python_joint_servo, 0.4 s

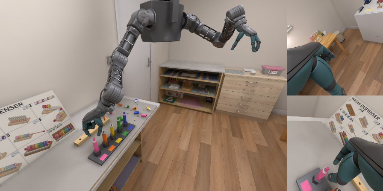R joints 5 38 13 63 -3 -82 101, 366 -732 145, 6 -6 -100, -48 -87 3, 15, tips 15 25 124, 15 67 125, 7 44 70, -10 41 61. L joints 50 39 -42 118 38 -98 49, 543 168 478, 0 0 -100, -100 0 0, 96, tips 15 12 123, 21 -106 124, 4 -106 125, -13 -107 122. Torso joints 727. Base. Camera 893 -798 570, -75 50 -43, 56 83 -1
right.servo_j([0.087, 0.666, 0.225, 1.108, -0.059, -1.423, 1.757])
right.gripper.move(0.015)
right.move_thumb(0.015, 0.025, 0.124)
right.move_index(0.015, 0.067, 0.125)
right.move_middle(0.007, 0.044, 0.070)
right.move_ring(-0.010, 0.041, 0.061)
left.servo_j([0.871, 0.684, -0.730, 2.051, 0.661, -1.704, 0.860])
left.gripper.move(0.096)
left.move_thumb(0.015, 0.012, 0.123)
left.move_index(0.021, -0.106, 0.124)
left.move_middle(0.004, -0.106, 0.125)
left.move_ring(-0.013, -0.107, 0.122)
torso.move(0.727)
base.move(0.000, 0.000, 0.000)

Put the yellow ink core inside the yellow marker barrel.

right.servo_j([-0.332, 0.622, 0.429, 1.540, 0.040, -1.555, 1.772])
right.gripper.move(0.013)
right.move_thumb(0.015, 0.027, 0.125)
right.move_middle(0.006, 0.044, 0.073)
right.move_ring(-0.010, 0.040, 0.066)
left.servo_j([0.871, 0.684, -0.731, 2.051, 0.660, -1.703, 0.860])
